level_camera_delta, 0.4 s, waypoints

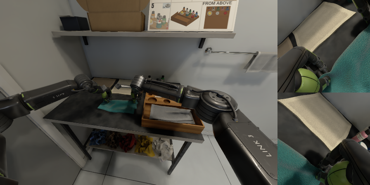R -30 415 488, -5 100 0, -5 -1 100, 2, tips 16 36 125, 21 52 126, 4 53 127, -13 47 121, -28 49 109. L -209 415 485, 4 100 -1, -35 1 -94, 1, tips 17 -43 122, 21 -60 125, 4 -59 126, -13 -53 122, -28 -54 109. Base. Head 8 35. Camera 445, 0 58 81, 100 0 0

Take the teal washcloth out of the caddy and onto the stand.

R500499500499500500546t499479499i500527499m500526499r500526501l500527500 L500499500500500499547t498529502i500481500m500481499r501475500l500477500 B500500500 E500501
